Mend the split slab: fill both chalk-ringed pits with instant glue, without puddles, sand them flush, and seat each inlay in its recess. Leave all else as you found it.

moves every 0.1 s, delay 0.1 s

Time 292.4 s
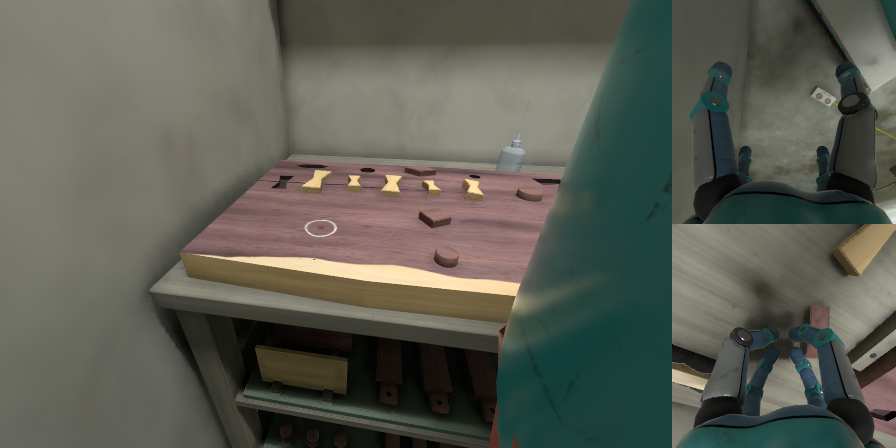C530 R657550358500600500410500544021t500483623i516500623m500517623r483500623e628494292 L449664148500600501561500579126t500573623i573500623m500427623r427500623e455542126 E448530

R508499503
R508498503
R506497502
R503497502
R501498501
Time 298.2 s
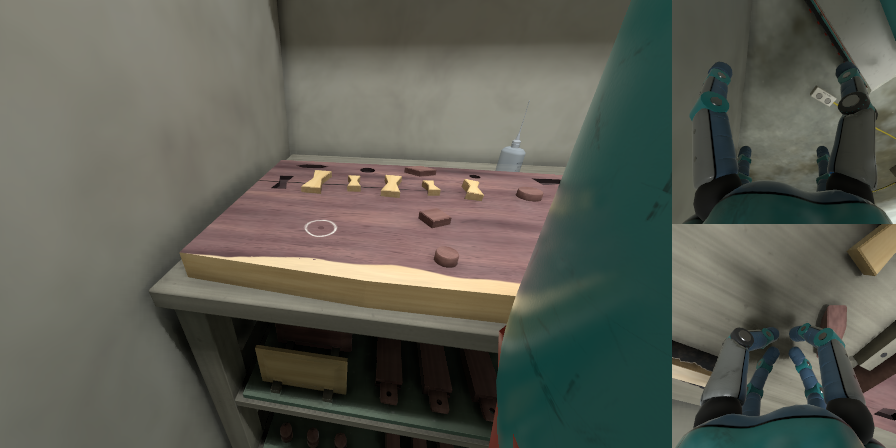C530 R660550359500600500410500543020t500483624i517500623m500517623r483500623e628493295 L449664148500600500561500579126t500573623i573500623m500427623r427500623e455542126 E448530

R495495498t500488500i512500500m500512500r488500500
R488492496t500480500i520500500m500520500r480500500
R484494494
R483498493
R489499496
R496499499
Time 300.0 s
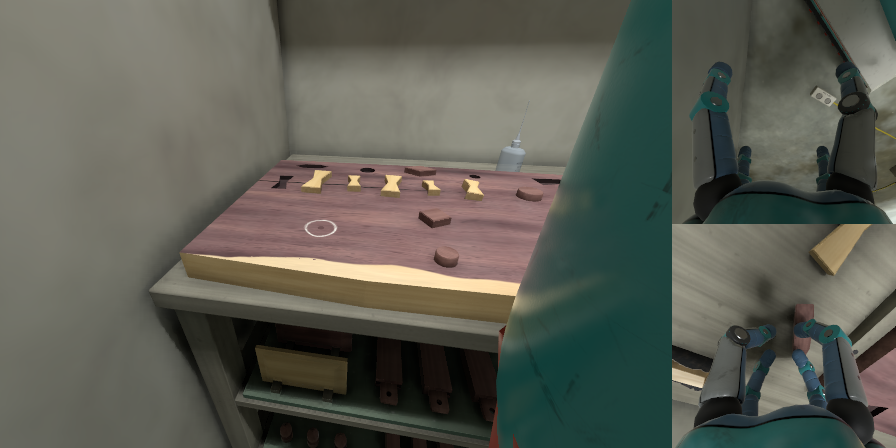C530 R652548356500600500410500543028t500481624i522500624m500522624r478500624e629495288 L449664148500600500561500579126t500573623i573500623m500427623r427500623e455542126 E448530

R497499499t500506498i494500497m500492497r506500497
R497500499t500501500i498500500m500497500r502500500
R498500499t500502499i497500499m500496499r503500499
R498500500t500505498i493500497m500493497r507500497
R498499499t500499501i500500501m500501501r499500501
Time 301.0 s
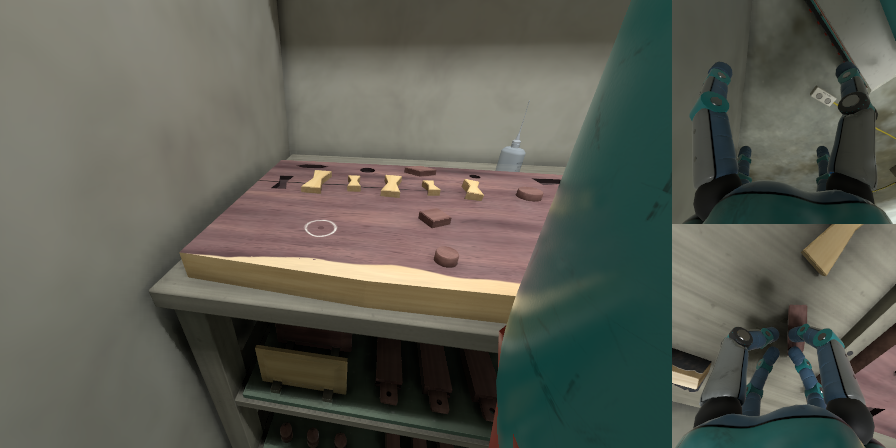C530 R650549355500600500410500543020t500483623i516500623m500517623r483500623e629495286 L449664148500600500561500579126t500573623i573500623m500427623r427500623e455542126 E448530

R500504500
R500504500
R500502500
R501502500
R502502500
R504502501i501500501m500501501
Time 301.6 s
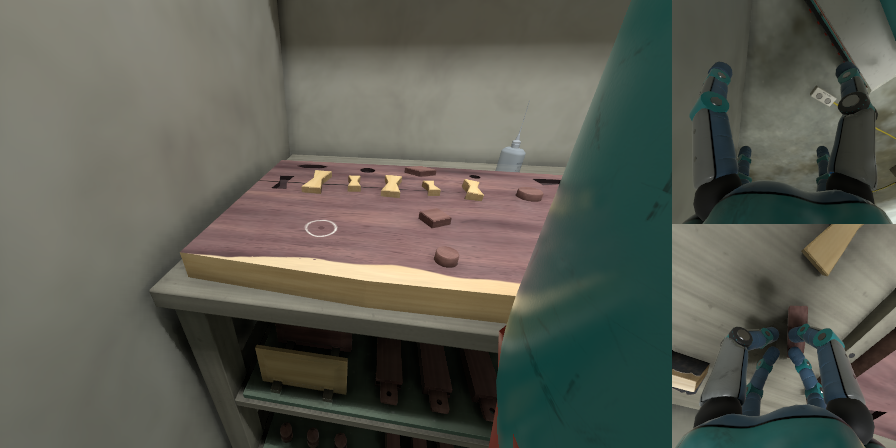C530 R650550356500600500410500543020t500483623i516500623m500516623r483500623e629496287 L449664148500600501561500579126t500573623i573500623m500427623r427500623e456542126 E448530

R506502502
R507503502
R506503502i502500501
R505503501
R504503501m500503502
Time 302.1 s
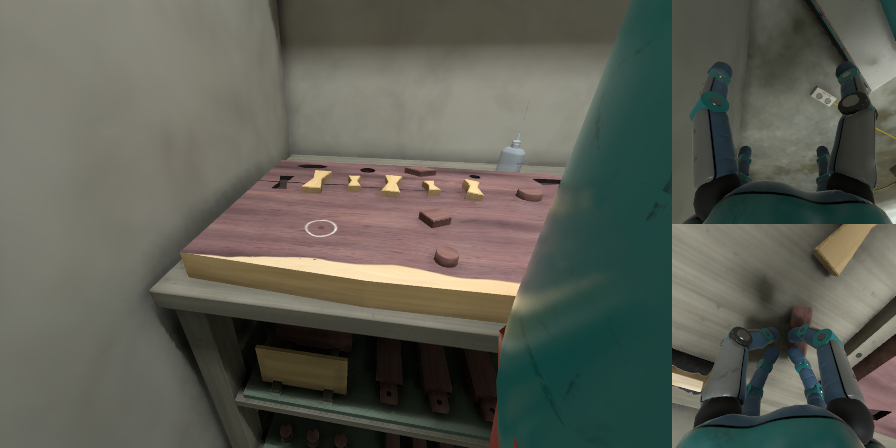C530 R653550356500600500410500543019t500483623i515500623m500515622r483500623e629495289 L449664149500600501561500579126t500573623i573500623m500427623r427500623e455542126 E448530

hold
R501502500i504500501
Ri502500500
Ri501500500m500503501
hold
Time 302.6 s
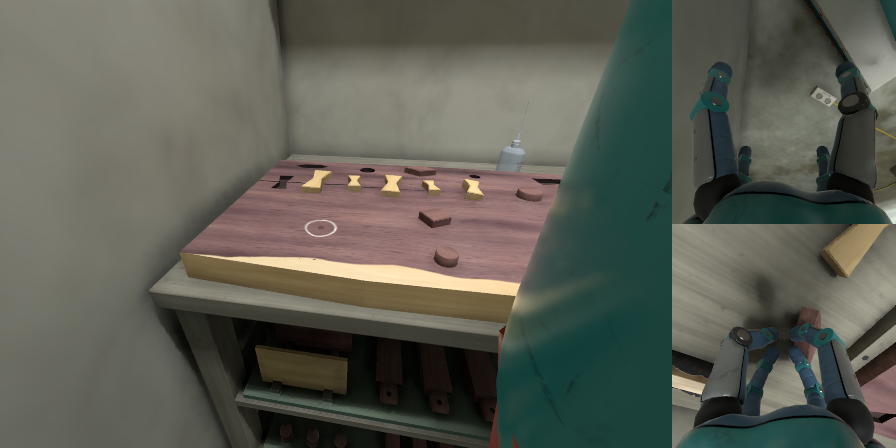C530 R654551357500600500410500543020t500483623i517500623m500516623r483500623e628495289 L449664149500600501561500579126t500573623i573500623m500427623r427500623e455542126 E448530

R500500500
R502501501
R504503502i499500500
R504504502m500503501
R505502502
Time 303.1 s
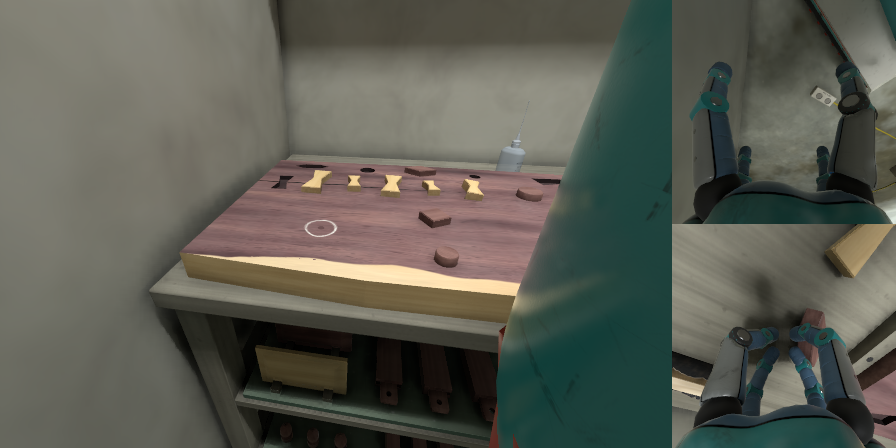C530 R655552357500600500410500544021t500483623i517500623m500518624r483500623e628495290 L449664148500600500561500579126t500573623i573500623m500427623r427500623e455542126 E448530

R506500502m500499499
R506499502
R506498502
R506497502m500499500
R505494502
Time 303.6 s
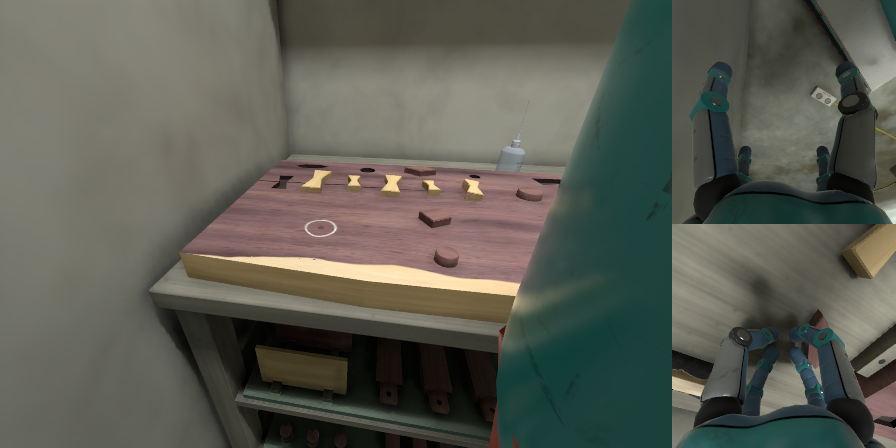C530 R658552358500600500410500544021t500483623i517500623m500517623r483500623e628495292 L449664148500600500561500579126t500573623i573500623m500427623r427500623e455542126 E448530

R503493502
hold
hold
hold
R494495497t500493500i507500500m500507500r493500500
R487490495t500485500i516500500m500515500r484500500
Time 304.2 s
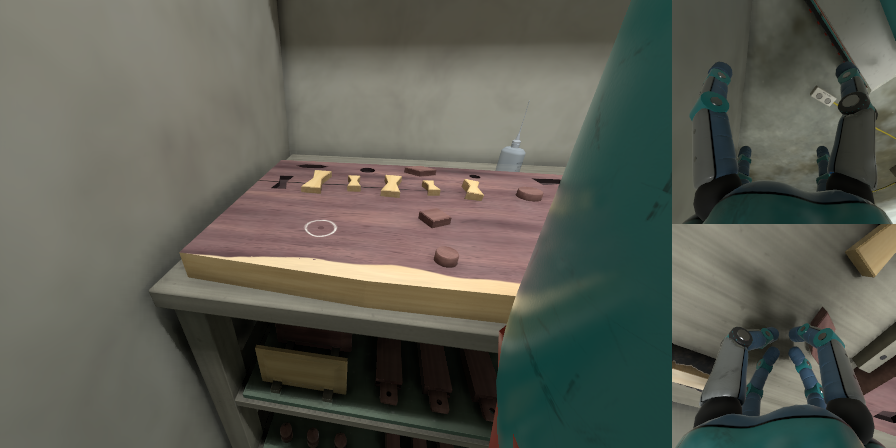C530 R659550359500600500410500543021t500483623i517500623m500517623r483500623e628494294 L449664148500600500561500579126t500573623i573500623m500427623r427500623e455542126 E448530

R482491493t500481500i520500500m500520500r480500500
R480496493
R487499496r491500500
hold
hold
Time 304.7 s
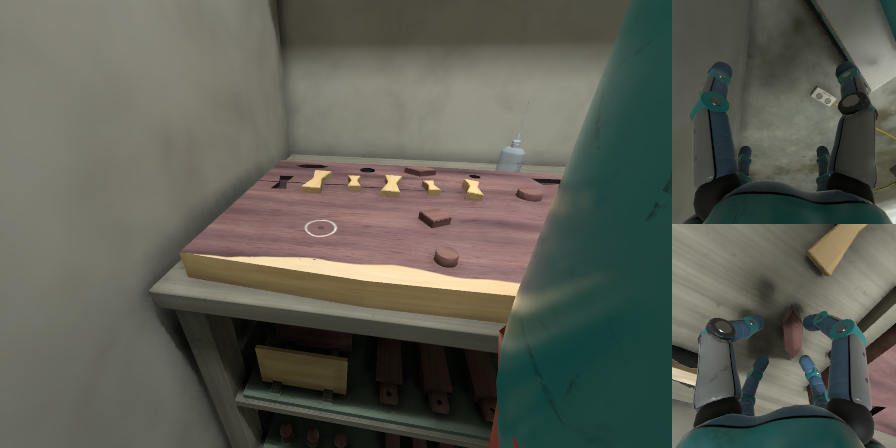C530 R651548356500600500410500543060t500463623i536500623m500537623r464500623e629495287 L449664148500600501561500579126t500573623i573500623m500427623r427500623e455542126 E448530

R500499500
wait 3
R497494500500499500500
R493490500500497500500
R493497500500496500500
R495506500
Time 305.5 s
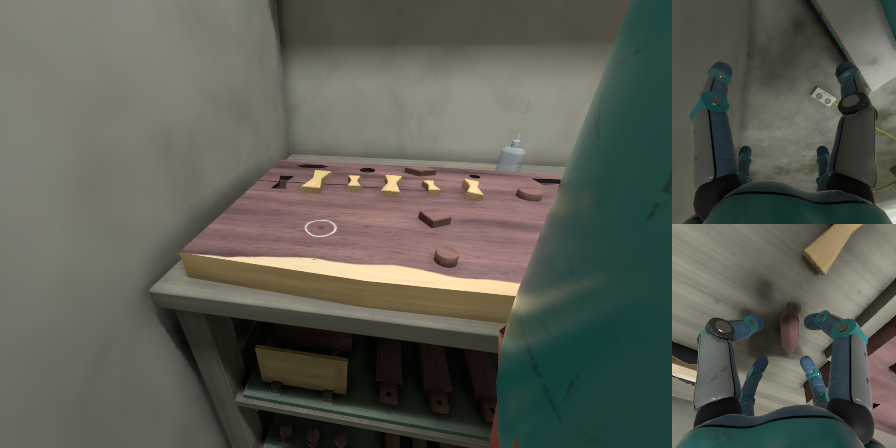C530 R650546356500600500409500541061t500463623i537500623m500538623r463500623e629494286 L449664148500600500561500579126t500573623i573500623m500427623r427500623e455542126 E448530

R497507500500499500500
hold
hold
hold
hold
R500505499500499500500t500505500i495500500m500495500r505500500
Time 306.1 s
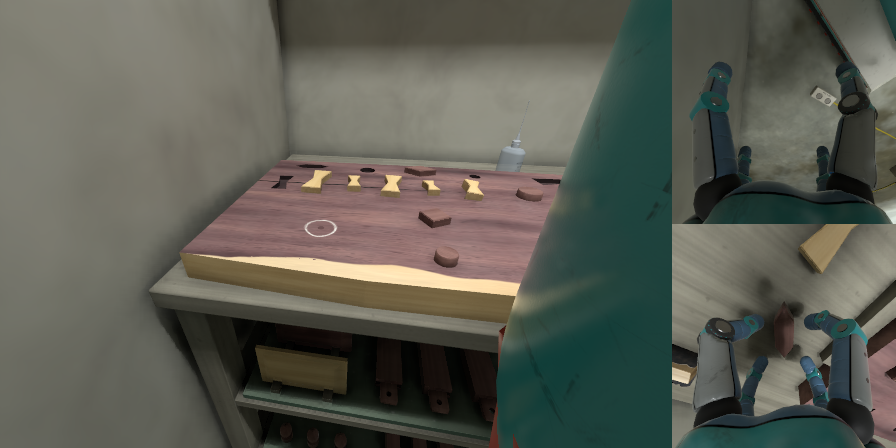C530 R648548356500600500408500539061t500463623i537500623m500538623r463500623e629495286 L449664148500600500561500579126t500573623i573500623m500427623r427500623e455542126 E448530

R500511499
R500513500t500505500i495500500m500494500r505500500
R500511500t500505500i495500500m500494500r505500500
R500506500t500505500i495500500m500494500r505500500
R500501500t500505500i495500500m500494500r505500500
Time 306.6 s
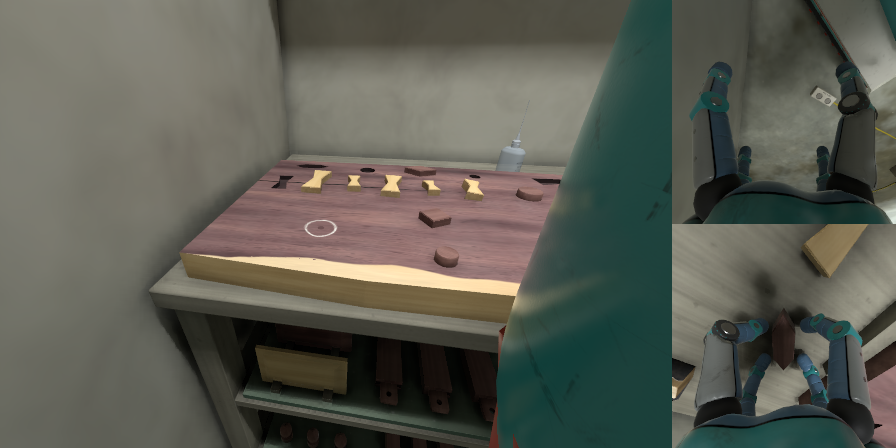C530 R648554355500600500408500539048t500470623i531500623m500531623r469500623e628498286 L449664148500600500561500579126t500573623i573500623m500427623r427500623e455542126 E448530

Rt500505500i495500500m500494500r505500500
Rt500505500i495500500m500494500r505500500
R500499500t500505500i495500500m500494500r505500500
Rt500505500i495500500m500494500r505500500
Rt500501499i498500499m500497498r502500499
Rt500504498i493500497m500492496r507500497
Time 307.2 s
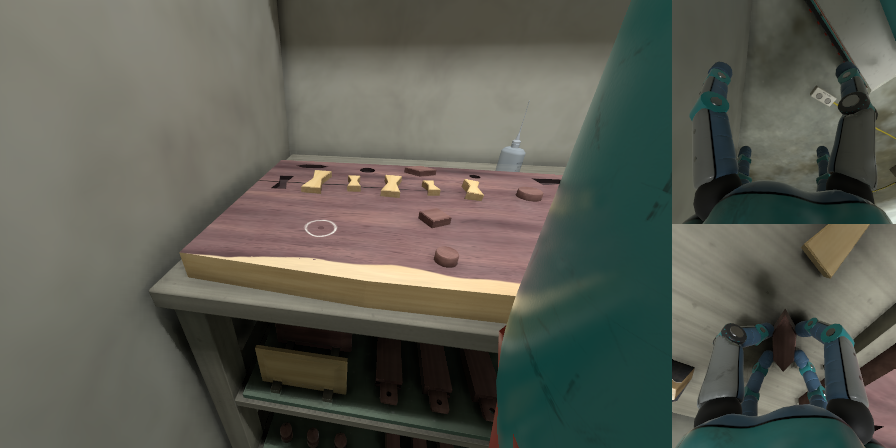C530 R648554355500600500408500539034t500476624i525500623m500524624r475500624e628498286 L449664148500600500561500579126t500573623i573500623m500427623r427500623e455542126 E448530

Rt500508496i488500495m500487494r512500495
Rt500509496i487500494m500486494r514500494
Ri488500495r513500495
hold
R500496500
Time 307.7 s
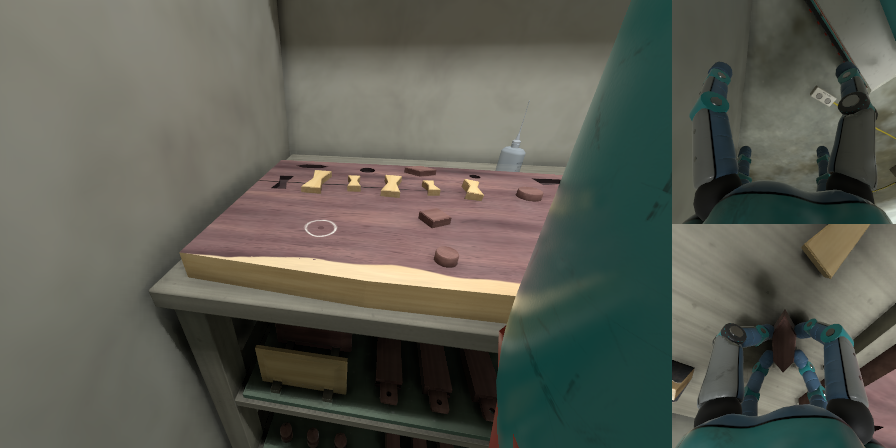C530 R648554355500600500408500539031t500477622i524500622m500522623r476500622e628498286 L449664148500600500561500579126t500573623i573500623m500427623r427500623e455542126 E448530

R500482500
R498467501500499500500
R490459503500498500500
R479458505500497500500
R465471509500493500500e500496506
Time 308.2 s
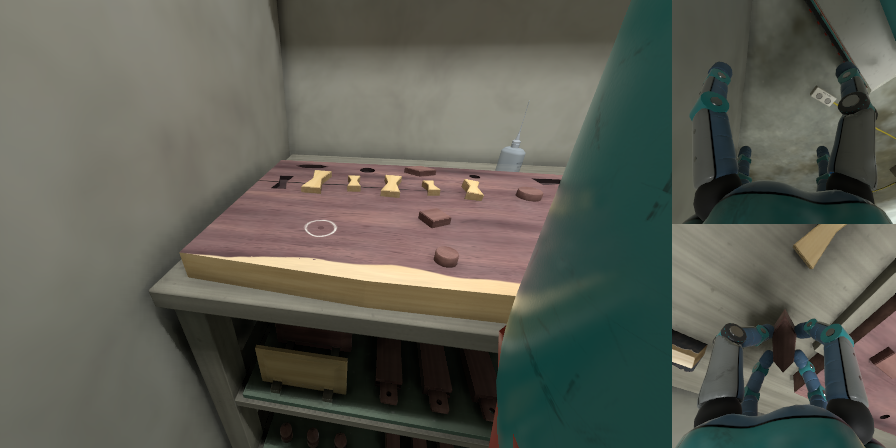C530 R645540356500600500407500537031t500477622i524500622m500522623r476500622e630493286 L448664148500600500561500579126t500573623i573500623m500427623r427500623e455542126 E448530

R453487512500490501500e497504510
R448496515500490501500
R447499514499490500500
R448499514500490500500
R448499514500490501500
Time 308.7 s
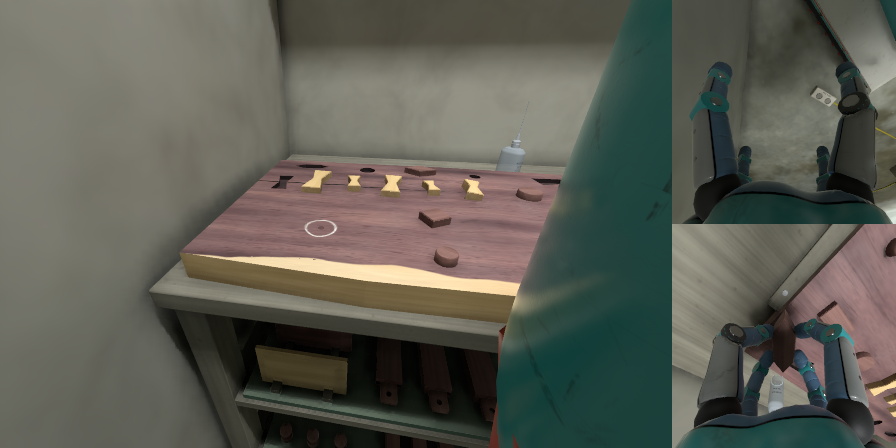C530 R619535363500600500402500519031t500478622i524500622m500522623r476500622e629492291 L449664148500600500561500579126t500573623i573500623m500427623r427500623e455542126 E448530

R447499514500490501500
R447499514500490500500
R448499514500490500500e489494529
R448499514500490501500e489485531
R448499514500490501500
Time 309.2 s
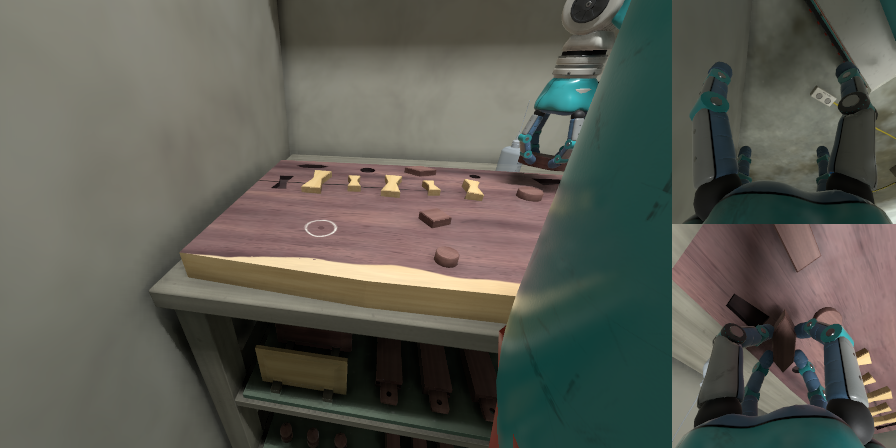C530 R590535371500600500400500500031t500478622i524500622m500522623r476500622e623492306 L449664148500600500561500579126t500573623i573500623m500427623r427500623e455542126 E448530

R448499514500490500500
R448498515500490500500
R448498515500490501500
R448499514500490501500
R448499514501491500500
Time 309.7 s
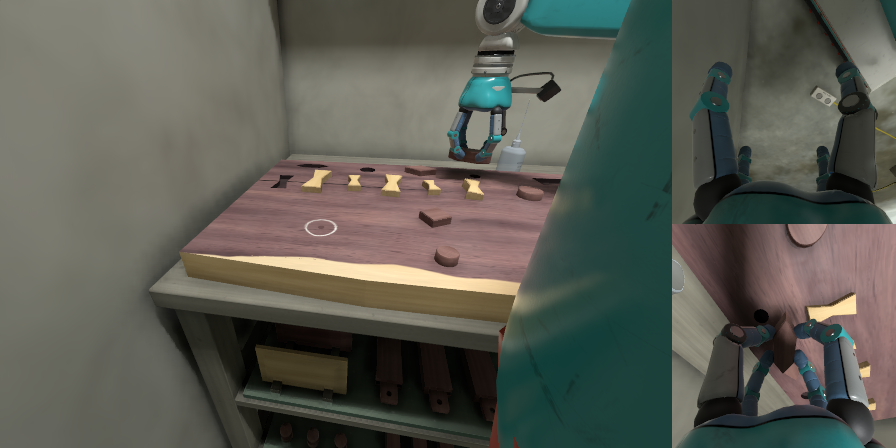C530 R561534379500600499402500481031t500478622i523500622m500522623r477500622e612487325 L449664148500600500561500579126t500573623i573500623m500427623r427500623e455542126 E448530

R448498514501491501500
R449498514500490501500
R449499514500490501500
R448499515500490501500
R447499514500490500500
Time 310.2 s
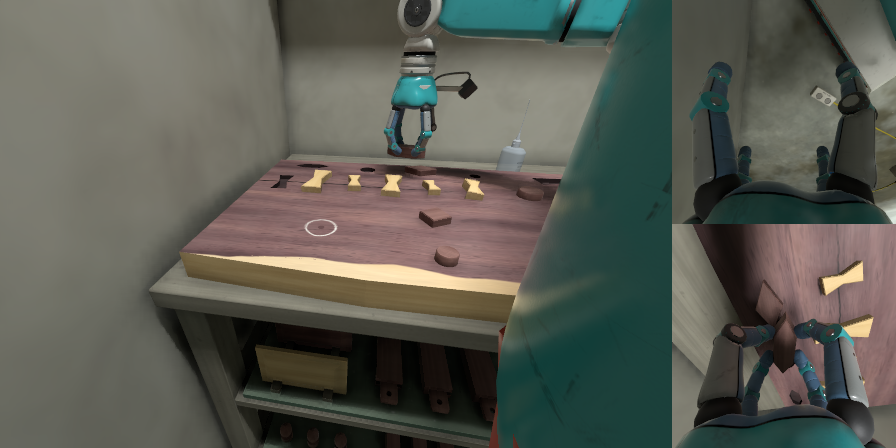C530 R532534386500600500407500463031t500478622i523500622m500522623r477500622e592485341 L449664148500600500561500579126t500573623i573500623m500427623r427500623e455541126 E448530

R447498514501490500500
R447497514501490501500
R447497514501490501500
R448498514501490500500
R449499514500490500500
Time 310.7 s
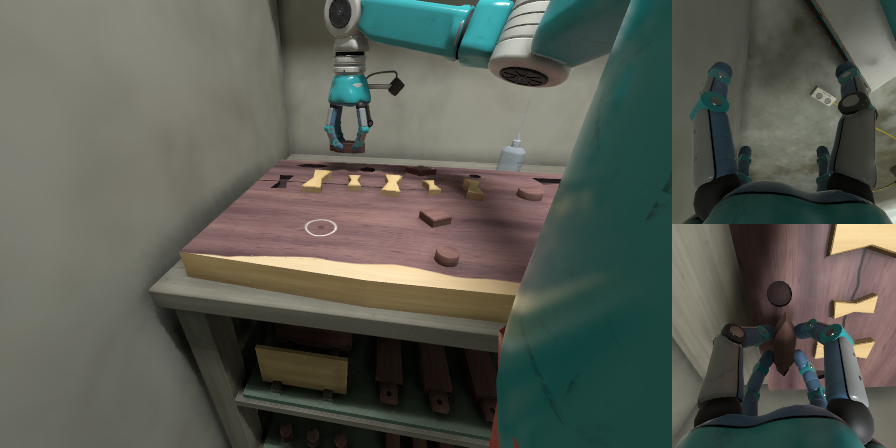C530 R503534394500600500416500446030t500478622i523500622m500522623r477500622e563492351 L449664148500600500561500579126t500573623i573500623m500427623r427500623e456542126 E448530

R457502511500492501500
R469505508501494501500
R484503504
R495500501501499500500
hold
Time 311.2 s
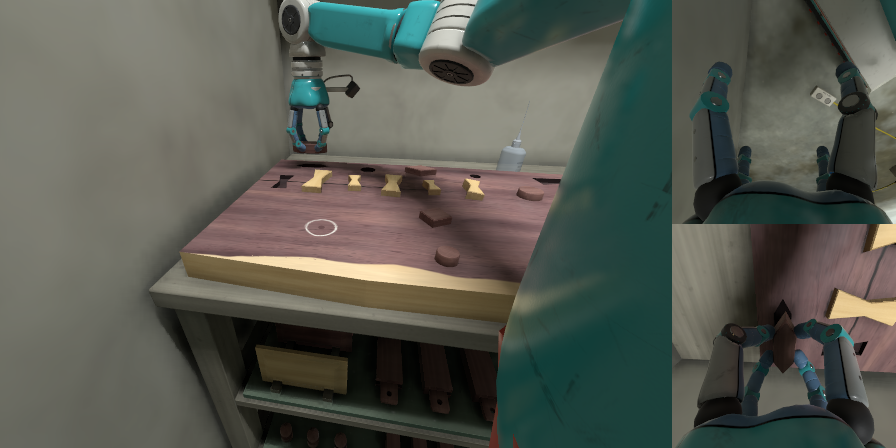C530 R485536399500600500423500437030t500478622i523500622m500522623r477500622e541491352 L449664148500600500561500579126t500573623i573500623m500427623r427500623e456542125 E448530

hold
hold
R502508501500498501500
R503517502499497501500
R502516501499498500500
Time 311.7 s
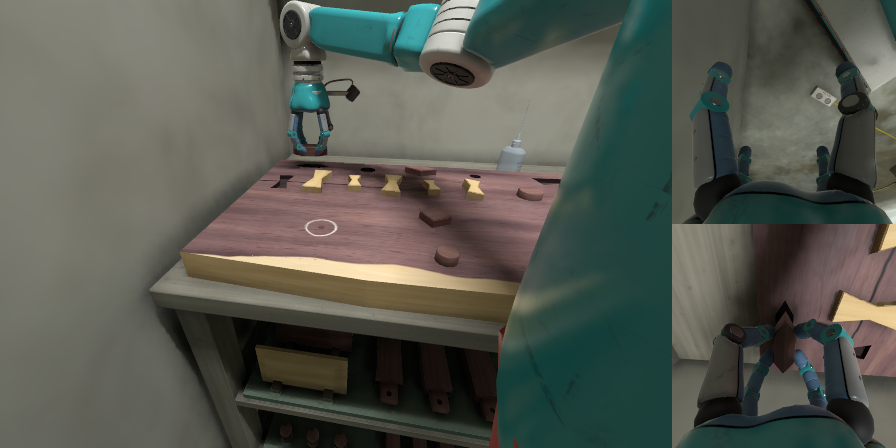C530 R486539399499600500424499435030t500478622i523500622m500522623r477500622e541491352 L449664148500600500561500579126t500573623i573500623m500427623r427500623e456542126 E448530

R500510500
R501504500
R501501500
hold
hold
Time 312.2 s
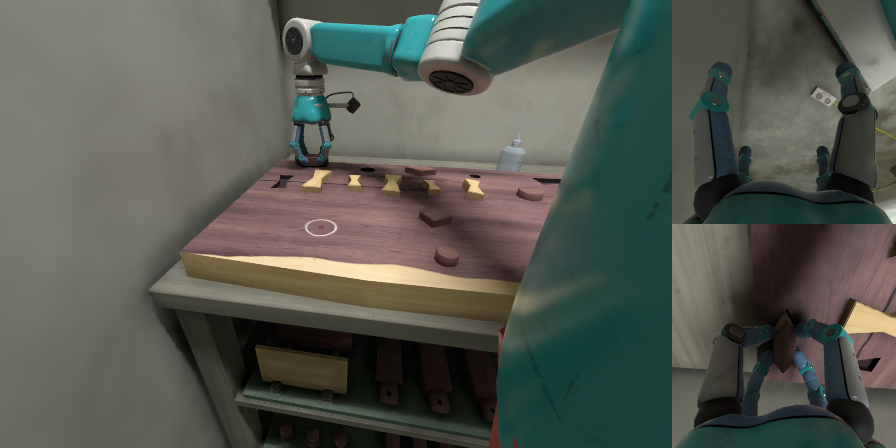C530 R486543399499600500425499434030t500478622i523500622m500522623r477500622e540494351 L449664148500600500561500579126t500573623i573500623m500427623r427500623e456542125 E448530

hold
R500500499
R500501499500499500500
R500502499
R501502500
R500504500
R500505500
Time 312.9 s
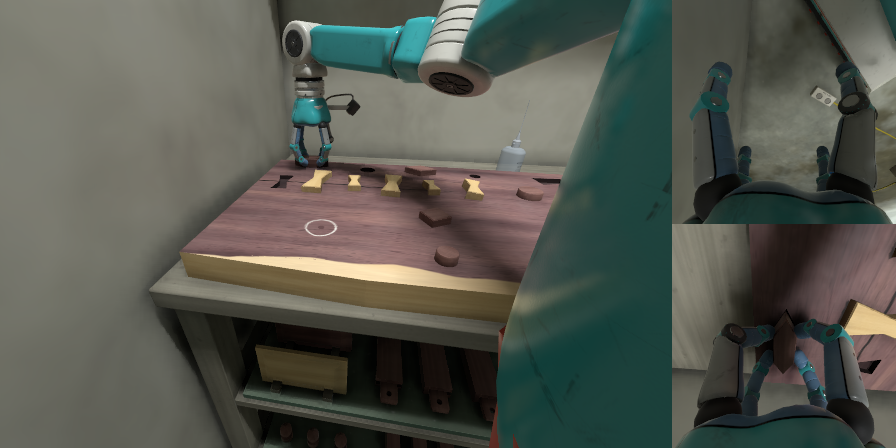C530 R486544399499600500425499433030t500478622i523500622m500522623r477500622e540494351 L449664148500600500561500579126t500573623i573500623m500427623r427500623e456542126 E448530

R500505500
hold
hold
R500501500
R500497500
R501496500499500498500
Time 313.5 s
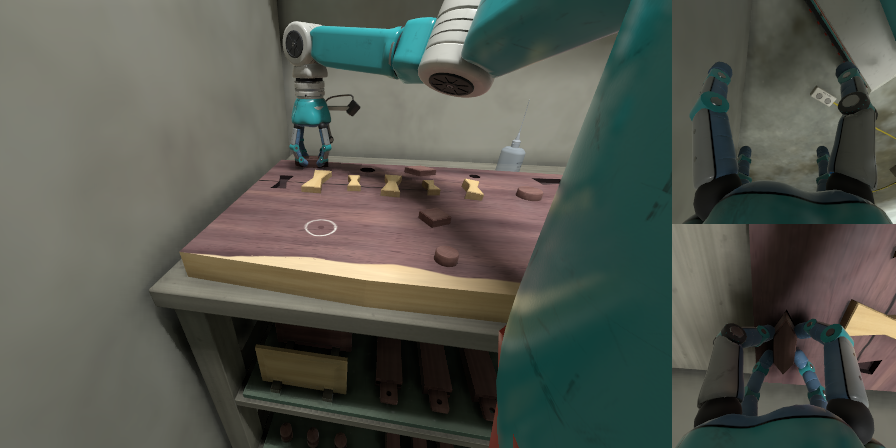C530 R486544399499600500425499433030t500479622i523500622m500522622r477500622e540494351 L449664149500600501561500579126t500573623i573500623m500427623r427500623e455542126 E448530

R501497500499501498500
hold
R500498499500500499500t500506498i489501496r513501495
hold
hold
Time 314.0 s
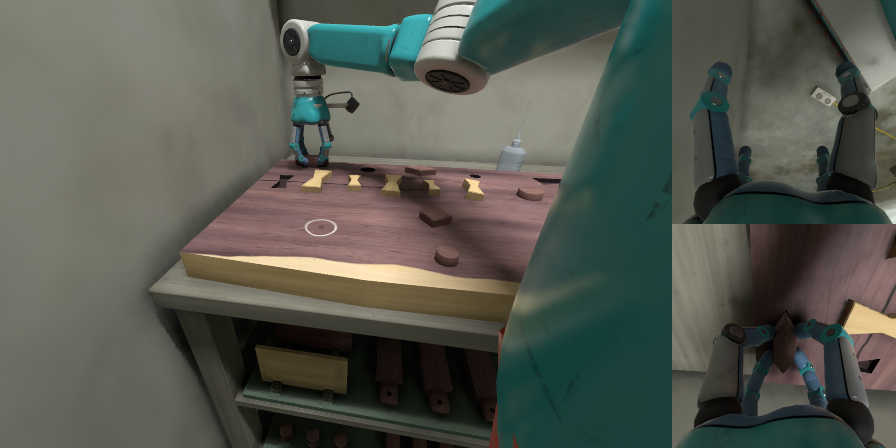C530 R486543399502600499425500434030t500478622i523500622m500522622r477500622e539493351 L449664148500600500561500579126t500573623i573500623m500427623r427500623e456542125 E448530

R501499500
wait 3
R501499500500500502500
R501499499500500503500
R501500499
R501500500500500501500
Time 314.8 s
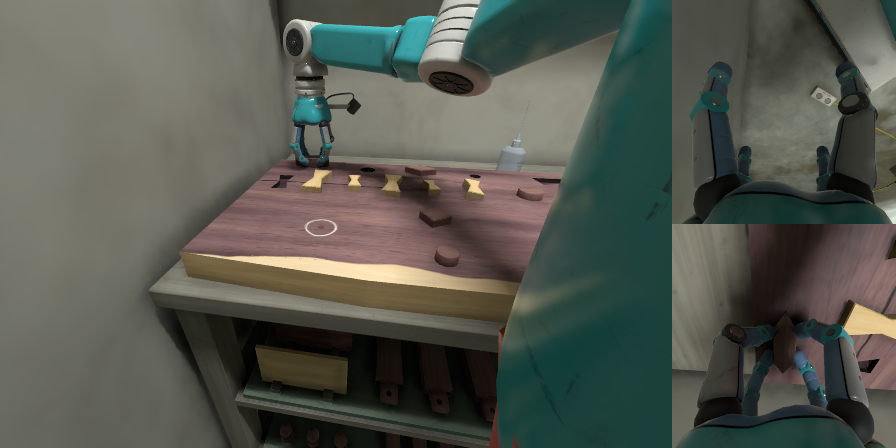C530 R486544399499600499425499434030t500478622i523500622m500522622r477500622e540494351 L449664148500600500561500579126t500573623i573500623m500427623r427500623e456542125 E448530

R500502500
R500502500
R501503499
R501503499
hold
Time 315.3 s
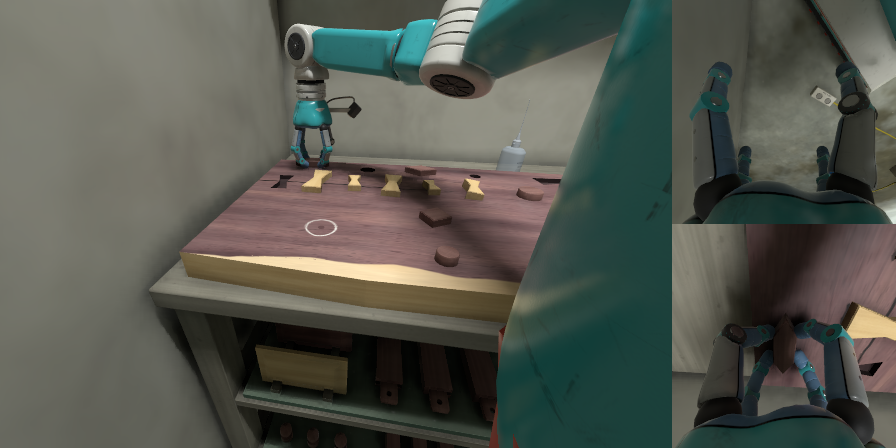C530 R487545399499600499425498434030t500478622i523500622m500522622r477500622e541495351 L449664148500600500561500579126t500573623i573500623m500427623r427500623e456542126 E448530

R500501500
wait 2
Rt500503499i494501498m500494498r507501498
R500502500t500499500i499500500m500499500r501500500
Rt500498500i501500500m500501500r499500500
R500501500t500497500i503500500m500503500r497500500
Rt500496500i504500500m500504500r496500500
R501498499t500494500i506500500m500507500r494500500
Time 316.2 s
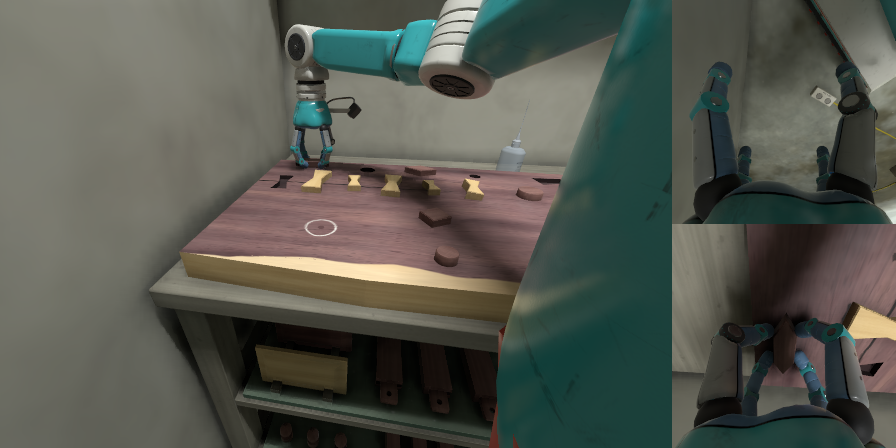C530 R486545399498600499425498434035t500476622i525500622m500524622r475500622e541495351 L449664148500600501561500579126t500573623i573500623m500427623r427500623e456542126 E448530

R505488496t500492501i508500501m500508501r493500501
R512478493500502500500t500495501i504500501r494500501
R525481486500508500500m500503501r498500501
R537491479500514500500
R544497475500517500500
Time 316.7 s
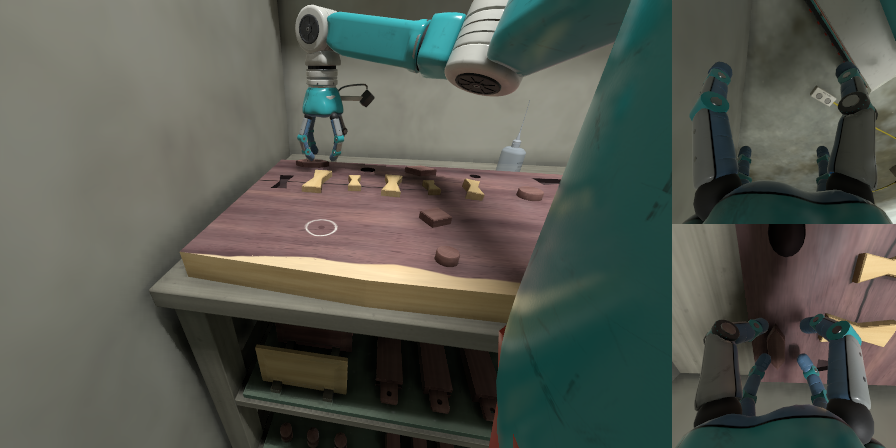C530 R495539395499600499420498440050t500469623i532500623m500532623r468500623e550494351 L449664148500600500561500579126t500573623i573500623m500427623r427500623e456541126 E448530

R546498473500517500500m500499500
R546498473500516500500
R546499473499515500500
R546499473499516500500
R546499473499516500500
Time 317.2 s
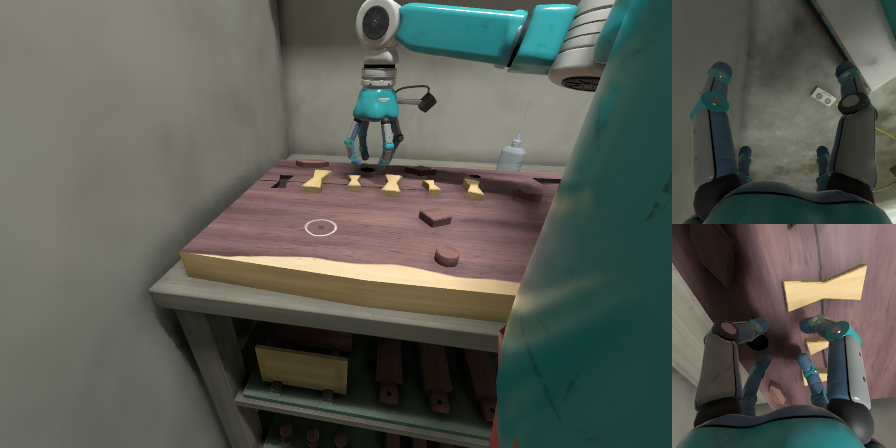C530 R520539380499600500405499468049t500468623i531500623m500531623r469500623e580493345 L449664148500600500561500579126t500573623i573500623m500427623r427500623e456541125 E448530

R546499473499516500500e546487475
R546499473500515500500e543492471
R546500473500515499500
R546500473499516499500
R547500474499516500500
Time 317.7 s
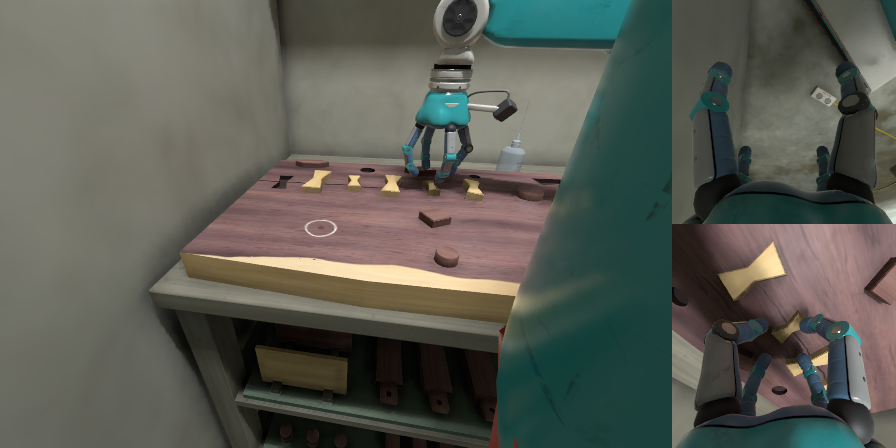C530 R545539366499600500400499498049t500468623i531500623m500531623r469500623e606487331 L449664148500600501561500579126t500573623i573500623m500427623r427500623e455542126 E448530

R547499474500516500500
R547499474500516499500
R546499474499516499500
R546499474499516499500
R546499474500515499500
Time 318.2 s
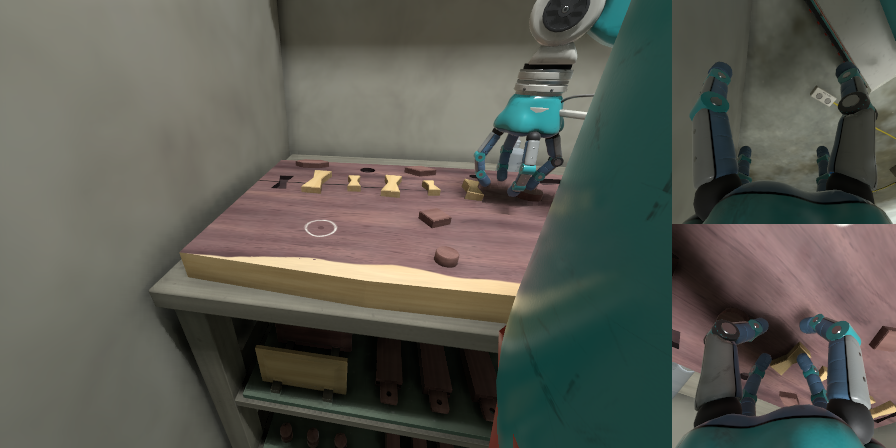C530 R571539351498600500404499528049t500468623i531500623m500531623r469500623e624491305 L449664148500600500561500579126t500573623i573500623m500427623r427500623e455542126 E448530

R546500474500515499500
R545500474499516500500
R545499474499516500500e505508448
R546499474500516499500e499514449
R546499474500516499500e497507452
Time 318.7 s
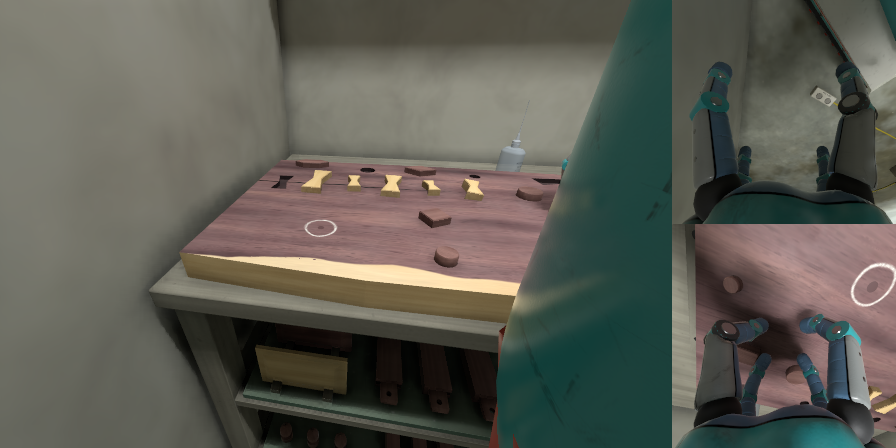C530 R597539337499600500417499556049t500468623i531500623m500531623r469500623e631493276 L449664148500600501561500579126t500573623i573500623m500427623r427500623e455542126 E448530

R546499474500515499500e496501456
R545499474500515500500e491509461
R545499474499516500500e490509466
R546500474499516499500e492500470
R545500475500516499500e491503475
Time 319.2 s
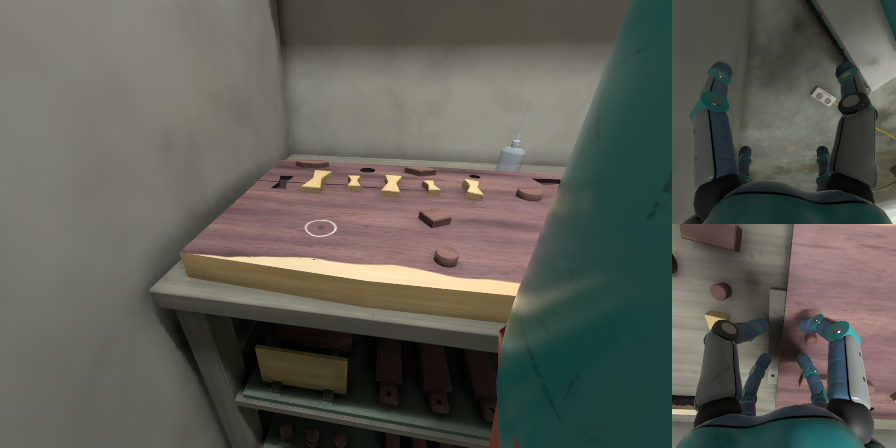C530 R622539322499600500437500578049t500468623i531500623m500531623r469500623e627498253 L448664148500600500561500579126t500573623i573500623m500427623r427500623e455542126 E448530

R540505477500515499500e489512483
R533513481500513500500e490512487
R522519488500507500500e492510492
R510521494
R503514498
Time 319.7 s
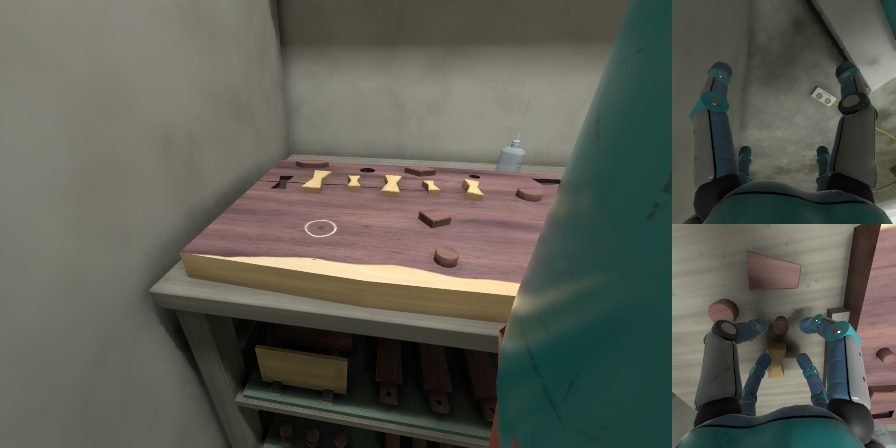C530 R640546312499600500455499589049t500468623i531500623m500531623r469500623e622502243 L448664148500600500561500579126t500573623i573500623m500427623r427500623e455542126 E448530

R501504500
hold
hold
hold
hold
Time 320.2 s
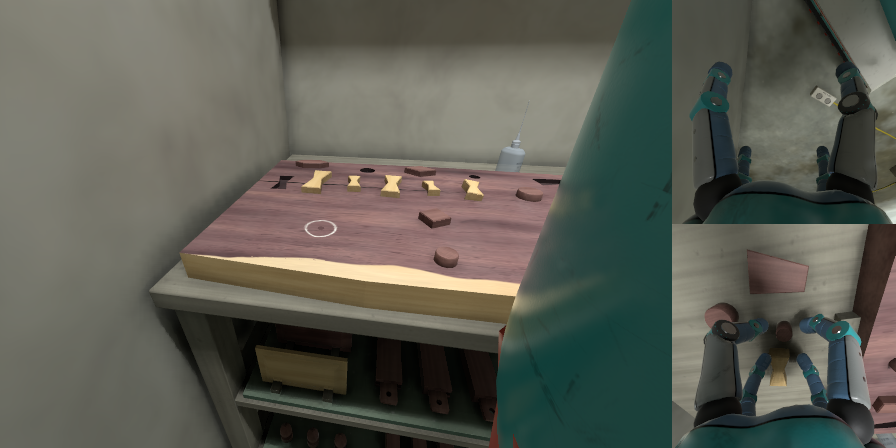C530 R640549312499600500455500589049t500468623i531500623m500531623r469500623e621503243 L449664148500600501561500579126t500573623i573500623m500427623r427500623e455542126 E448530

R499504499t500504500i496500500m500495500r505500500
R498510498500500499500t500505500i495500500m500494500
R498512498t500505500i495500500r506500500
R499510499t500505500i495500500m500494500r506500500
R500506500t500505500i495500500m500494500r506500500
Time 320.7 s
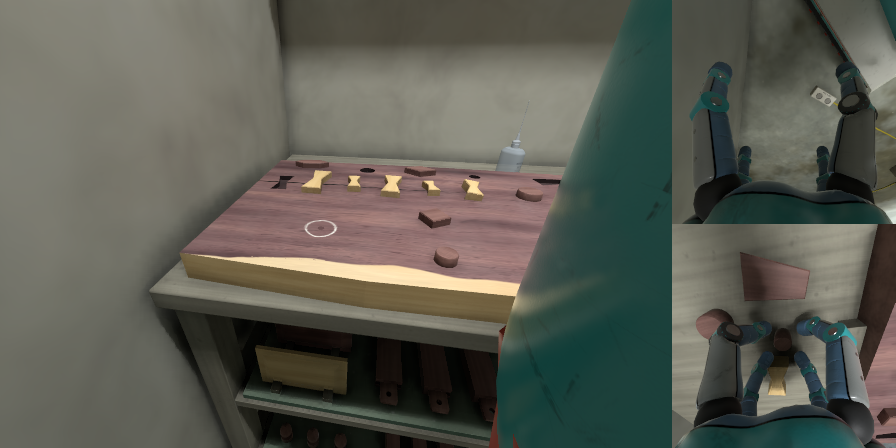C530 R640553311500600500455500589039t500473623i527500623m500526623r474500623e620505242 L449664148500600501561500579126t500573623i573500623m500427623r427500623e455542126 E448530

Rt500505500i495500500m500494500r506500500
Rt500505500i495500500m500494500r506500500
Rt500505500i495500500m500494500r506500500
Rt500505500i495500500m500494500r506500500
Rt500505500i495500500m500494500r506500500
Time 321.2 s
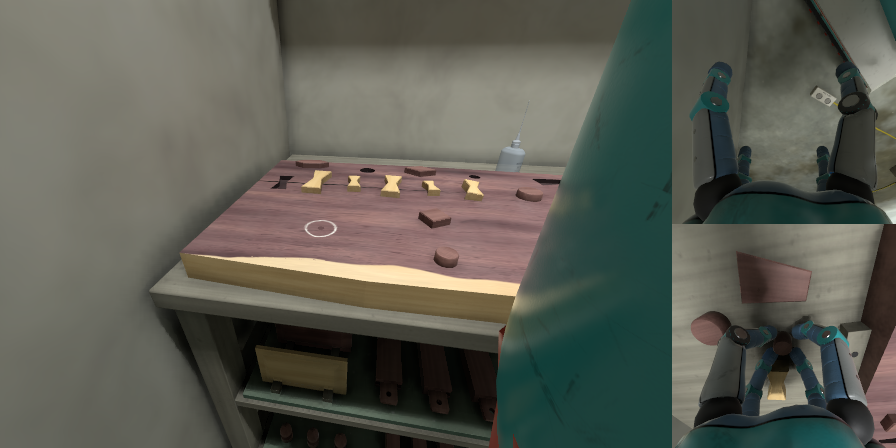C530 R640554311500600500455500589024t500481623i520500623m500518624r482500624e620506242 L449664148500600501561500579126t500573623i573500623m500427623r427500623e455542126 E448530

Rt500505500i495500500m500494500r506500500
Ri494500500r506500499
Rt500501500i498500500m500497499r503500499
R500499500t500505498i494500497m500492496r508500496
Rt500508495i489500493m500487492r513500493
Rt500511494i486500492m500484491r516500491
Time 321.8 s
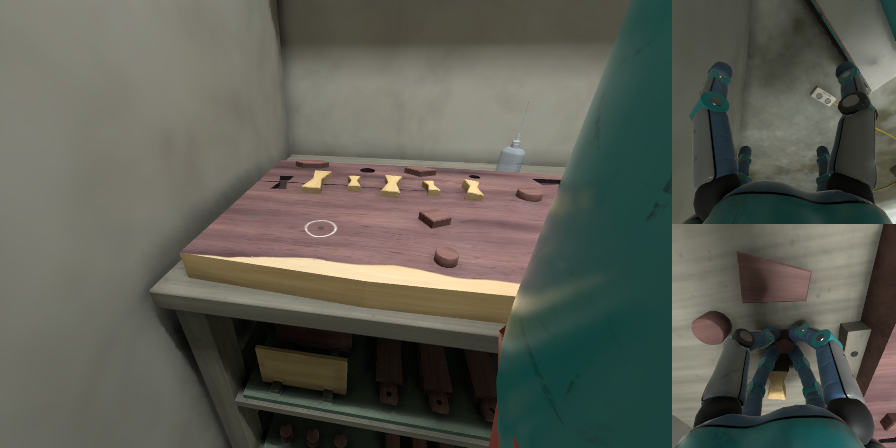C530 R640554311500600500455500589017t500484624i516500624m500515624r486500624e620506242 L449664148500600500561500579126t500573623i573500623m500427623r427500623e455542126 E448530

Rr515500492
hold
Ri487500494
hold
R500496500
R500484500
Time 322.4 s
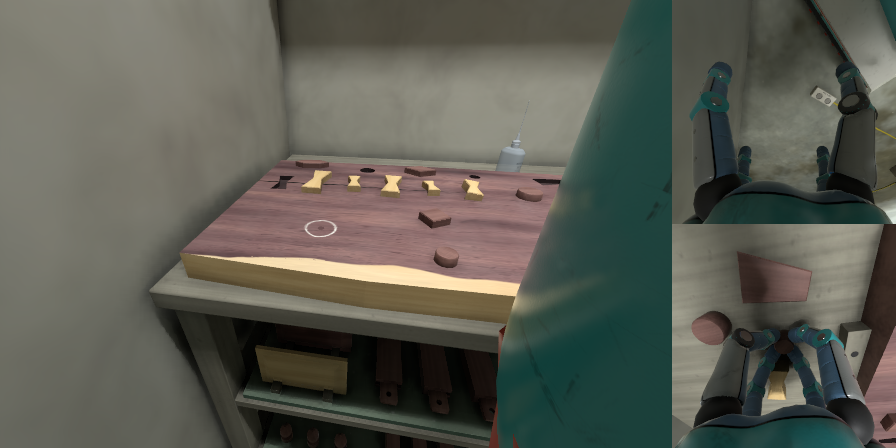C530 R640554311500600500455500589015t500485623i516500623m500514623r486500624e620506242 L449664148500600501561500579126t500573623i573500623m500427623r427500623e455542126 E448530

R499470501
R493461506
R487459513500501500500
R478471524
R470485532e509504532
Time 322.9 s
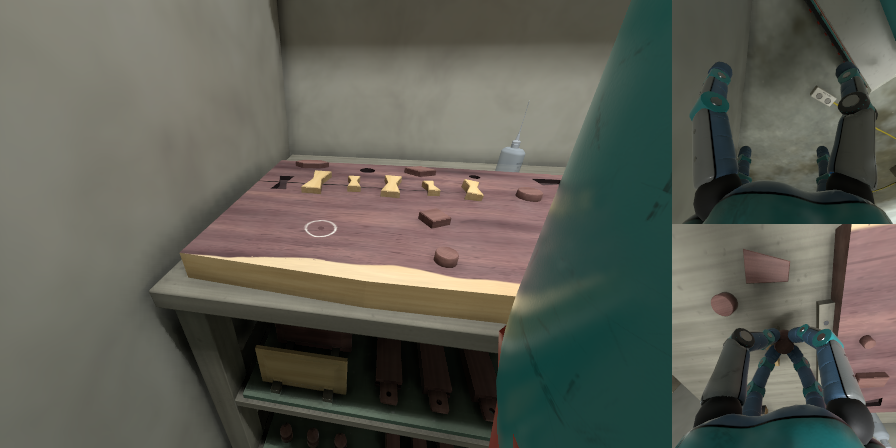C530 R636537315501600500456500590015t500485623i516500623m500514623r486500624e624499244 L449664148500600501561500579126t500573623i573500623m500427623r427500623e455542126 E448530

R465495536
R464498537
R464499537
R465499537
R465499537e504493542
